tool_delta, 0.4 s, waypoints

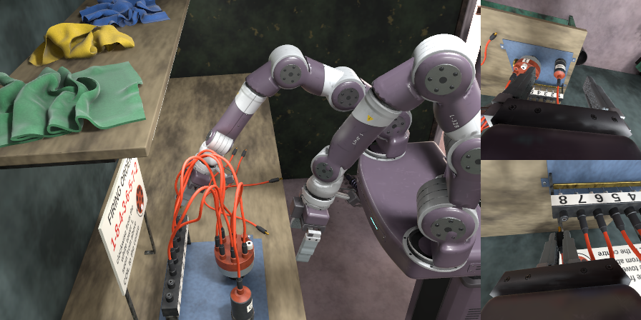R -223 804 932, -58 80 -13, 21 0 -98, 14. L 96 730 683, -26 97 0, 3 0 -100, 94. Base. Camera 1831, -3 58 81, 100 6 0

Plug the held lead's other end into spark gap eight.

R493509506500499501487 L500500500 B500500500
